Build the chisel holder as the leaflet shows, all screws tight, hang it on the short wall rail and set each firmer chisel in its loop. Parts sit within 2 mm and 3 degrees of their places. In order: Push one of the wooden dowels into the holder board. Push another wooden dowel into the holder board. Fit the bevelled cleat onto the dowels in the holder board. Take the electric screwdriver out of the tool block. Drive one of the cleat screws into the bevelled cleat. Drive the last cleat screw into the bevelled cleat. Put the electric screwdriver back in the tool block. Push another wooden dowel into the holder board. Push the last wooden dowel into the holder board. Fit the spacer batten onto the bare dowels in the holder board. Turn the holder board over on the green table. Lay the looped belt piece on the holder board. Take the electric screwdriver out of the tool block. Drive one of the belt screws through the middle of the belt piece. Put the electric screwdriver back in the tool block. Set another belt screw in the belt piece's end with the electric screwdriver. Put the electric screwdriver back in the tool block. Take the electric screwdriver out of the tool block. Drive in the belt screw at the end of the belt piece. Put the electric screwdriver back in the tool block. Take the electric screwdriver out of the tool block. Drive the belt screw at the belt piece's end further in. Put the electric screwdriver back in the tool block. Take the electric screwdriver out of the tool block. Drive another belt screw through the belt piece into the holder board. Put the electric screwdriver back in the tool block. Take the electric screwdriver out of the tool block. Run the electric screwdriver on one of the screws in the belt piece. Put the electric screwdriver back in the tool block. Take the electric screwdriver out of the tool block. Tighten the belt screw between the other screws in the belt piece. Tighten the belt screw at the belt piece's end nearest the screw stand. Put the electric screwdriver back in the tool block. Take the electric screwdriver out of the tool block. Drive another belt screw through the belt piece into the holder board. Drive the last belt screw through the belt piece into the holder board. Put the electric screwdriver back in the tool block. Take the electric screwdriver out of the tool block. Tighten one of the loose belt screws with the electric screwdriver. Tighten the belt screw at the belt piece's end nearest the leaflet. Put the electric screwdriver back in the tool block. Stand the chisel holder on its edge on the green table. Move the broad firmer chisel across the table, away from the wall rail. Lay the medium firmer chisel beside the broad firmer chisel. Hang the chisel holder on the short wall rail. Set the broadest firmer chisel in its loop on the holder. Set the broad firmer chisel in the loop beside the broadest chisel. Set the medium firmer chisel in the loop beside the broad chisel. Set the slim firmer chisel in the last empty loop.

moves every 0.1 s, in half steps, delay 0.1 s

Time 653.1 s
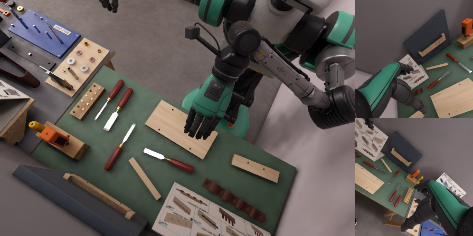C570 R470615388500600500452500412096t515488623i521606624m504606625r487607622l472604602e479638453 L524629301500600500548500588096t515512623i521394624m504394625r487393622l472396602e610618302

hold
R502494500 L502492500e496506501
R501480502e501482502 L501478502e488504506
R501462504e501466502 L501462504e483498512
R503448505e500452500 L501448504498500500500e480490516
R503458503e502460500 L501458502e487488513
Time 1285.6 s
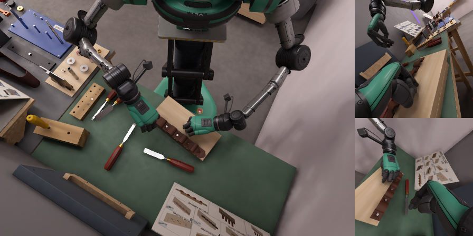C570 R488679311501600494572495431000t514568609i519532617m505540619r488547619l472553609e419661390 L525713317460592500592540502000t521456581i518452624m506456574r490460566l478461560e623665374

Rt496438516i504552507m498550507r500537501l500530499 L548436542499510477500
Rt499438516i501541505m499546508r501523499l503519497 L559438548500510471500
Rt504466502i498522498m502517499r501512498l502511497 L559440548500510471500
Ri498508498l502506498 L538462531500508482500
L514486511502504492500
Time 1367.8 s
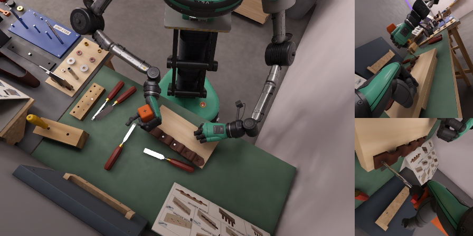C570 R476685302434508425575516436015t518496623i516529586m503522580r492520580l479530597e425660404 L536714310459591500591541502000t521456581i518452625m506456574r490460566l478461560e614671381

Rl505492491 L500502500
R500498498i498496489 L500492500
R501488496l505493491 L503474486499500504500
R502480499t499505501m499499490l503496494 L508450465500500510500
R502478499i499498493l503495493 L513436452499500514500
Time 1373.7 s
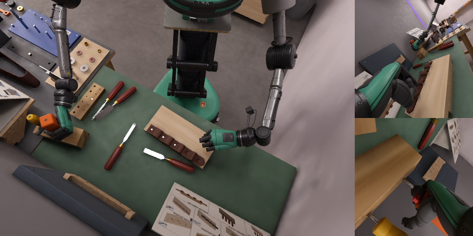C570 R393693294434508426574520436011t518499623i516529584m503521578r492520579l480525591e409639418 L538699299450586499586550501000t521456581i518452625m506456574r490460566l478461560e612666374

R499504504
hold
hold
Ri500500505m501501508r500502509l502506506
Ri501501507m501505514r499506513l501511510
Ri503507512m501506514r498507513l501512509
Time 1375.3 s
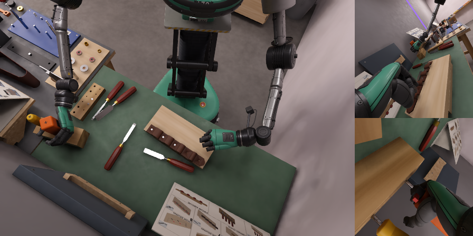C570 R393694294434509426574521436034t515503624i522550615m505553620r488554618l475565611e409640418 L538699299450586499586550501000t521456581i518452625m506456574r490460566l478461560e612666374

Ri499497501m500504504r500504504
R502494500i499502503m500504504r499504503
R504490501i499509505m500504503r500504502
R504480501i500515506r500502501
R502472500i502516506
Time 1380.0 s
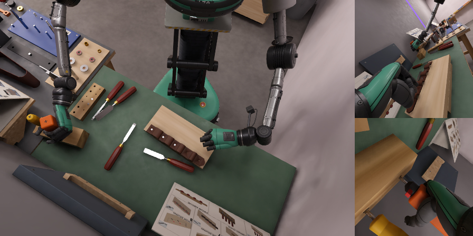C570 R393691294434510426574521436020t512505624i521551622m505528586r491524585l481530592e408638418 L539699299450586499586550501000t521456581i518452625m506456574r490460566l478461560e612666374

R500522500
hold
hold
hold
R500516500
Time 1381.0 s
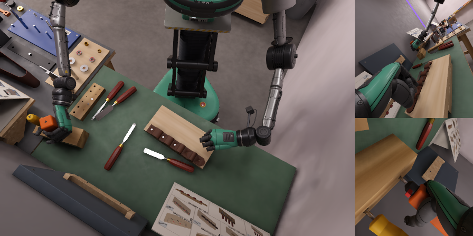C570 R393691294434511426574521437020t513505624i521551622m505528586r491524584l481529591e408637418 L538699299450586499586550501000t521456581i518452625m506456574r490460566l478461560e612666374

hold
hold
hold
R500484500
R500466502
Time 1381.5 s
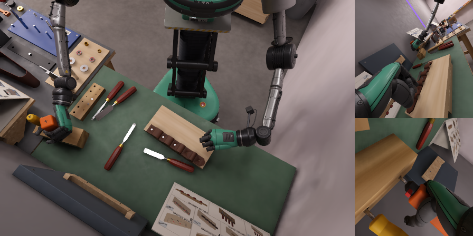C570 R393690294434510426574521436020t513504624i521551622m505528586r492524584l481529591e408637418 L538699299450586499586550501000t521456581i518452625m506456574r490460566l478461560e612666374

R498452500
R500450500
R500446500l505497495
R500442500
R500438500l505496494
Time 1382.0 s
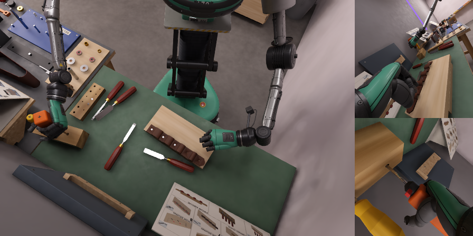C570 R393679294434509426574521436020t514504624i521551622m505528585r492524584l481529591e406630420 L538699299450586499586550501000t521456581i518452625m506456574r490460566l478461560e612666374

R501440502r500498494
R501462502
Rl505496494
Rl505496493
hold
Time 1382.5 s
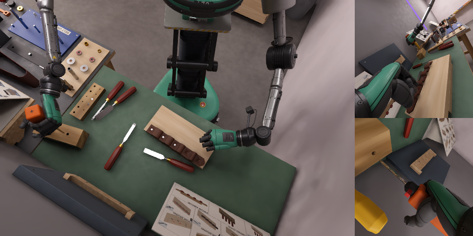C570 R393669295434508426574521436020t514504624i521551622m505528585r491524584l481529590e405623422 L538699299450586499586550501000t521456581i518452625m506456574r490460566l478461560e612666374

Rl505496493
hold
hold
R546500505
R590504509
R612506512502500500500
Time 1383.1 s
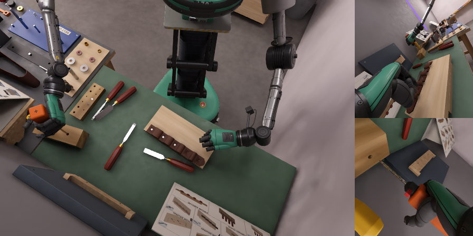C570 R399670295434508426574521436020t514504624i521551622m505528585r491524583l481528589e405623422 L538699299450587499587550501000t521456581i518452625m506456574r490460566l478461560e612666374

R610506513
R610508513502500500500
R610508511
R610508511e512540476
R610508511502500500500e515544471
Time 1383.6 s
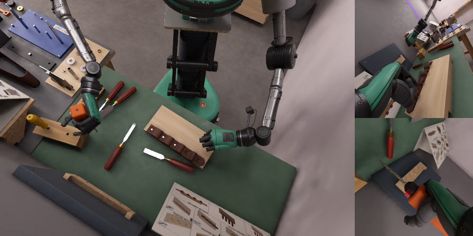C570 R427672298433508426574522436020t514504624i521551622m505528585r491524583l481528589e406629420 L538699299450586499586550501000t521456581i518452625m506456574r490460566l478461560e612666374

R610504511
R610506513
R610504511
R612504512502500500500
R610506511
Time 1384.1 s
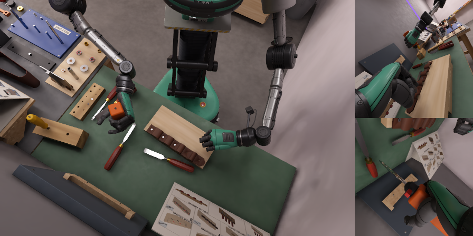C570 R456674300433508426574523436020t514504624i521551622m505528585r491524583l481528589e412644411 L538699299450586499586550501000t521456581i518452625m506456574r490460566l478461560e612666374

R604508512
R580522508e544548469
R554534506
R526526504502498499500
R508510502
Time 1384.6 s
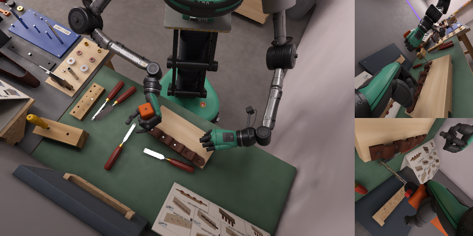C570 R477680302433508426573524436020t514504624i521551622m505528585r491524583l481528589e424658403 L538699299450586499586550501000t521456581i518452625m506456574r490460566l478461560e612666374

R500498500
hold
hold
R502500500505500495500
R502500500508500492500
R502500500506500493500
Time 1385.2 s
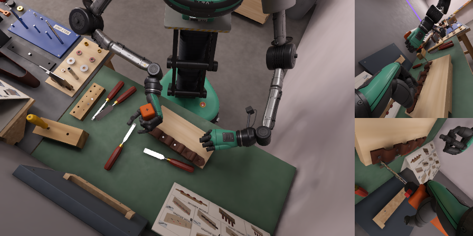C570 R477681302434510426574524437020t514504624i521551622m505528585r491524583l481528589e424659402 L538699299450586499586550501000t521456581i518452625m506456574r490460566l478461560e612666374

R500502500
hold
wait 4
R502498500
hold
R501500502
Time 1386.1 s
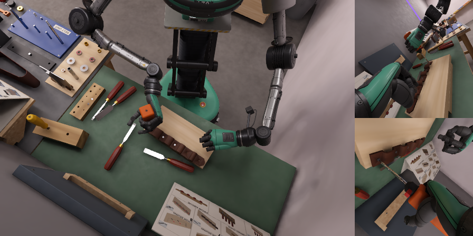C570 R478681302434514426575523438020t514504624i521551622m505528585r491524583l481528589e424659402 L538699299450586499586550501000t521456581i518452625m506456574r490460566l478461560e612666374

R501502502
R500504502
R500504500
R500504500
hold
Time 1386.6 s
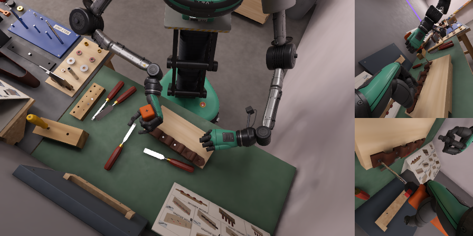C570 R478682302434514426575523438020t514504624i521551622m505528585r491524583l481528589e425659402 L538699299450586499586550501000t521456581i518452625m506456574r490460566l478461560e612666374

hold
hold
hold
L522510495509488496500
L543520491518474494500
L556526488522468493500
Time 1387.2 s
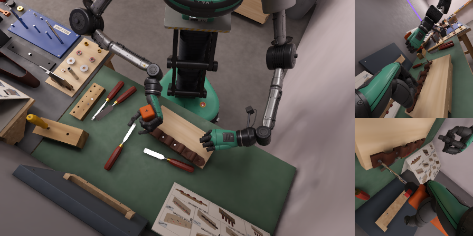C570 R478682302434514426575523438020t514504624i521551622m505528585r491524583l481528589e425659402 L540700299451587500587549505000t521456581i518452625m506456574r490460566l478461560e612666374

L556526490520468492500e537496519
L554526488520468492500
L552526489520470492500
L543534491518474494500
L532540493513480495500
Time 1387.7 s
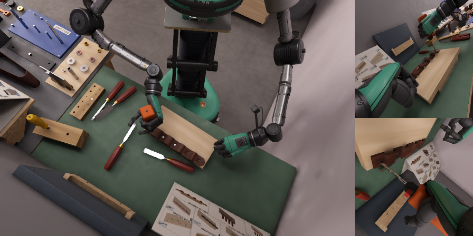C570 R478683302434514426575523438020t514504624i521551622m505528585r491524583l481528589e425659402 L554707296456590504584539538000t521456581i518452625m506456574r490460566l478461560e621666379

L519530496
L506510499502496499500
hold
hold
Rl505496493
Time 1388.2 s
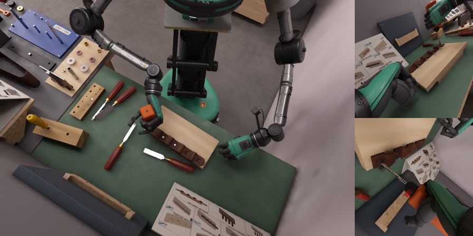C570 R478683302434514426575523438020t514504624i521551622m505528585r491524583l481528588e425659402 L559713295458591505580534549000t521456581i518452625m506456574r490460566l478461560e621666381

hold
hold
L498512500
L498524500
L496526499
L496520501
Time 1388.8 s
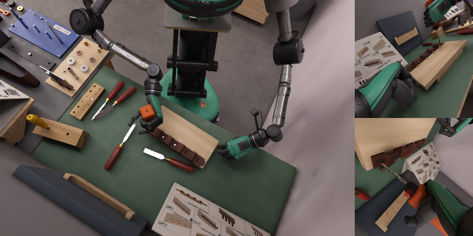C570 R478683302434514426575523438020t514504624i521551622m505528585r491524583l481528588e425659402 L558716295458591506580534549000t521456581i518452625m506456574r490460566l478461560e620667380

L496512501
L500506502
hold
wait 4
R500504500
R500510500
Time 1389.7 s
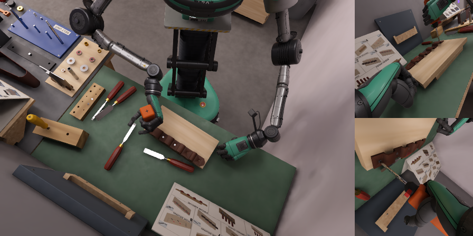C570 R478683302434514426575523438020t514504624i521551622m505528585r491524583l481528588e425659402 L558718295458591505580534548000t521456581i518452625m506456574r490460566l478461560e619668380

hold
L498500500
R500510500
hold
hold
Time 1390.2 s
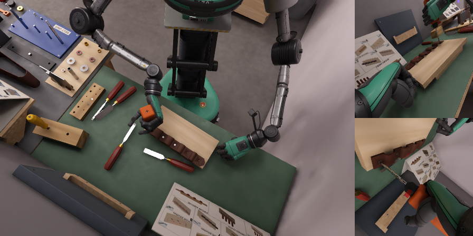C570 R478683302435515426575523438020t513504624i521551622m505528585r491524583l481528588e425659402 L558718295458591505580534548000t521456581i518452625m506456574r490460566l478461560e619668380

R498514501
R498518501
hold
R500518500
R500518500
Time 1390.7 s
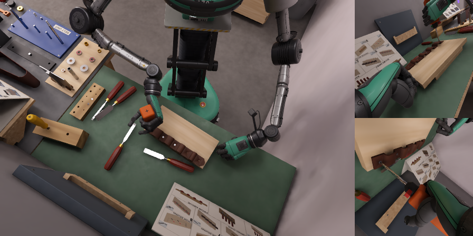C570 R478683302435515425576523439020t513504624i521551622m505528585r491524583l480527588e424659403 L558718295458591505580534548000t521456581i518452625m506456574r490460566l478461560e619668380

hold
hold
R498520501
hold
R500520502
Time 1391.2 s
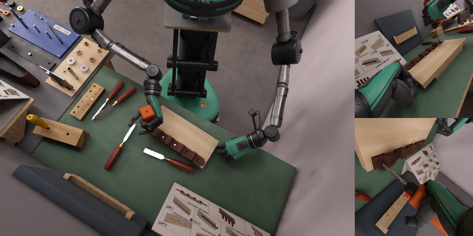C570 R478683302435515425576523439020t513504624i521551622m505528585r491524583l480528588e424659403 L558718295458591505580534548000t521456581i518452625m506456574r490460566l478461560e619668380

hold
hold
R500514500
R499508494492504500500l504497493
R501504496m500498493r500497492l504496492
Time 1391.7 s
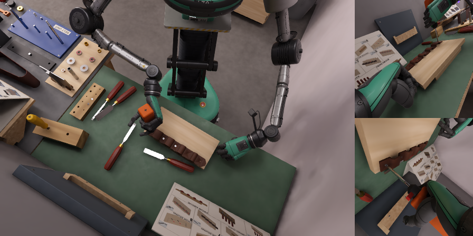C570 R478686303435516426576525439025t517503624i521558624m505529587r492526586l483527588e424659403 L558718295458591505580534548000t521456580i518453624m506456574r490460566l478461560e619668380

hold
Rm500499493r500497492
R502506499r500497492l503496492
R502510499r500497492
R502506499
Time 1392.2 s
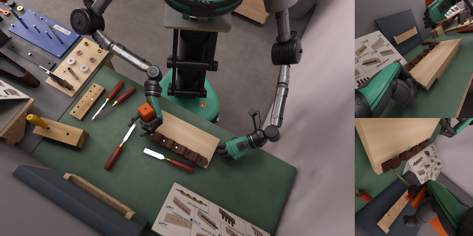C570 R478686302434514426575524438026t517503624i520559624m505531588r492527587l483526587e425660403 L558718295458591505580534548000t521456580i518453624m506456574r490460566l478461560e619668380

R501500496r500497492l503496492
R501496496m500498492
Rl504497492
Rr501498493
Ri498486496m501499493l504497492
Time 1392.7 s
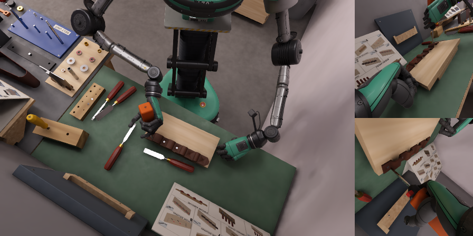C570 R478686302434514426575523438028t514504624i522563625m505530588r492526585l482524586e425660403 L558718295458591505580534548000t521456581i518453624m506456574r490460566l478461560e619668380

hold
Ri498483495r500500494
hold
Ri498483495r500500494l504497492
Rr500499493
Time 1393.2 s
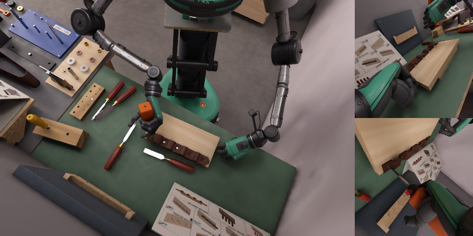C570 R478685302434513426575523438029t515504624i522565624m505531589r492526585l481523585e425660403 L558718295458591505580534548000t521456581i518453624m506456574r490460566l478461560e619668380

hold
Rl505497492
Rm500499493
Ri499484495l504497491
hold
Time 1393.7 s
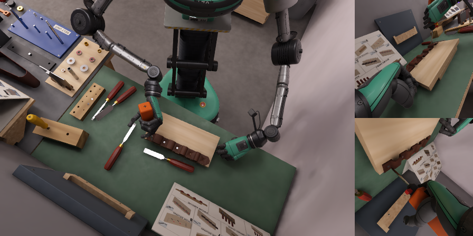C570 R477685302434513426575523437030t516504624i521565624m505532589r492525584l481522585e425660403 L558718295458591505580534548000t521456581i518453624m506456574r490460566l478461560e619668380

hold
hold
Rm501499493
Ri499484495l504497491
Rr500499493
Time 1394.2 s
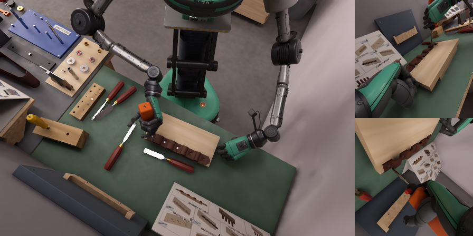C570 R477685302434513426574523437030t516504624i522566623m505532589r492525584l481521584e425660403 L558718295458591505580534548000t521456581i518453624m506456574r490460566l478461560e619668380

Rm500499493
hold
hold
Ri498484495l504497491
R504506501
